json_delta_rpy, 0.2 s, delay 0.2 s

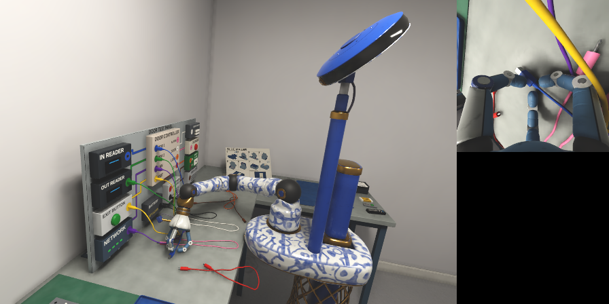R 495 250 10, 0 53 -85, -3 -85 -53, 23, tips 0 -20 133, 17 10 133, -17 10 133. Base. Camera 137 1055 663, 19 -95 -24, -97 -22 8

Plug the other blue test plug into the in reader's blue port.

{"arm": {"position": {"x": 0.1, "y": 0.0, "z": -0.8}}}
